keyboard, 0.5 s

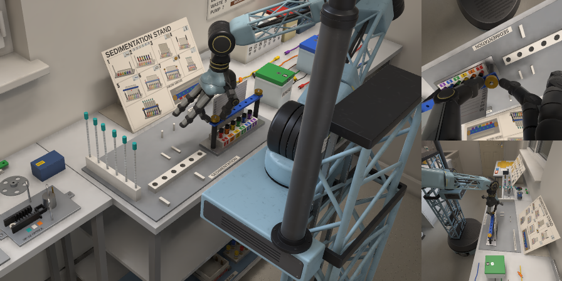R 75 1019 1477, 0 100 -1, -93 0 -36, 30, tips 0 -28 176, 30 121 160, 0 26 178, -30 125 157. Camera 1952, 4 60 80, 100 -6 0

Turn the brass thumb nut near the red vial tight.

> e2 x22 thumb 0 10 -3 index 0 -4 3 middle 0 -15 -6 ring 0 -5 4
